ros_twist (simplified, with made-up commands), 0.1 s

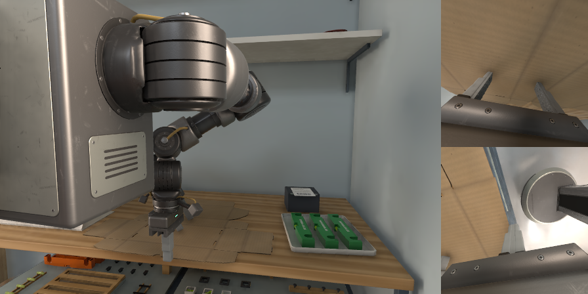R 346 -81 14, 0 0 -100, -100 -7 0, 0. L 570 -26 18, 4 -51 -86, 100 7 0, 90. Base. Camera -276 -411 365, 95 29 -10, 29 -96 0

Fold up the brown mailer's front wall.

right_twist: {linear: {x: 0.015, y: 0.000, z: 0.071}, angular: {x: 0.00, y: 0.00, z: 0.00}}
right_gripper: {position: 0.000}
left_twist: {linear: {x: 0.000, y: 0.000, z: 0.000}, angular: {x: 0.00, y: 0.00, z: 0.00}}
left_gripper: {position: 0.090}
cmd_vel: {linear: {x: 0.000, y: 0.000}, angular: {z: 0.00}}
